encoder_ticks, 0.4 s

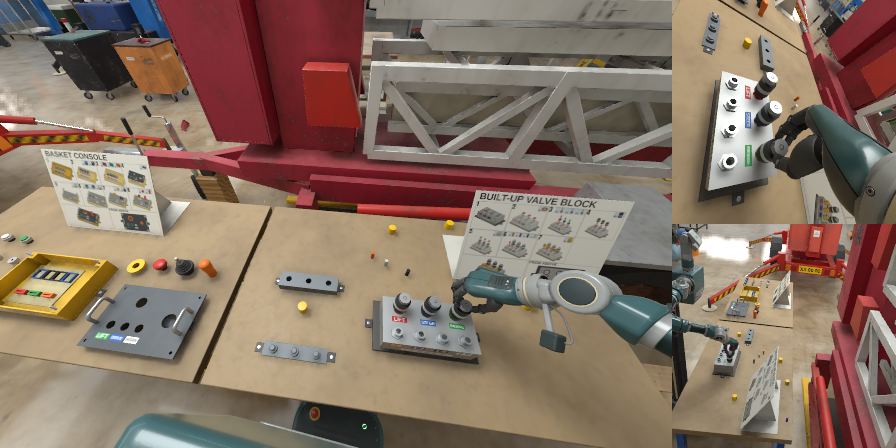R joints 77 86 -102 116 107 -38 -50, 400 -265 146, 2 0 -100, 45 89 1, 19, tips 13 28 124, 25 63 126, 5 61 125, -10 43 56, -22 42 51. Torso joints 829. Base. Camera 129 9 698, 64 13 -76, 19 -98 0
2923,3025,888,3364,3265,1615,1481,19,13,28,124,25,63,126,5,61,125,-10,43,56,-22,42,51,829,0,0,2048

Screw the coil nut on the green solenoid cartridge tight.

2905,3054,888,3418,3106,1687,1721,5,14,30,123,24,62,125,5,60,125,-10,43,56,-21,41,52,830,0,0,2048
